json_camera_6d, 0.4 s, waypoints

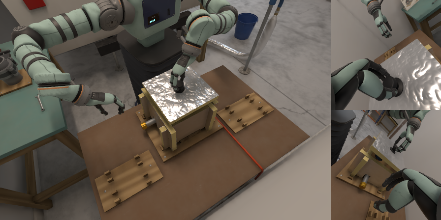R -188 5 606, 6 58 81, 98 -20 6, 36, tips 12 15 105, 18 64 105, 3 64 105. L 51 -102 640, 7 56 82, 60 -68 42, 29, tips 14 -20 105, 18 -62 106, 3 -62 107. Base. Camera 725, -6 -58 -81
{"right": {"position": [-0.188, 0.005, 0.606], "rotation": [-0.199, -0.792, 0.577, 0.978, -0.199, 0.064], "gripper": 0.036, "thumb": [0.012, 0.015, 0.105], "index": [0.018, 0.064, 0.105], "middle": [0.003, 0.064, 0.105]}, "left": {"position": [0.051, -0.102, 0.640], "rotation": [-0.794, -0.470, 0.386, 0.605, -0.678, 0.417], "gripper": 0.029, "thumb": [0.014, -0.020, 0.105], "index": [0.018, -0.062, 0.106], "middle": [0.003, -0.062, 0.107]}, "base": [0.000, 0.000, 0.000]}

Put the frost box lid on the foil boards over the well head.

{"right": {"position": [-0.188, 0.004, 0.606], "rotation": [-0.199, -0.792, 0.577, 0.978, -0.199, 0.064], "gripper": 0.036, "thumb": [0.012, 0.016, 0.105], "index": [0.018, 0.065, 0.105], "middle": [0.003, 0.064, 0.105]}, "left": {"position": [0.042, -0.094, 0.637], "rotation": [-0.794, -0.468, 0.388, 0.605, -0.671, 0.428], "gripper": 0.014, "thumb": [0.014, -0.031, 0.103], "index": [0.018, -0.057, 0.105], "middle": [0.003, -0.057, 0.106]}, "base": [0.000, 0.000, 0.000]}
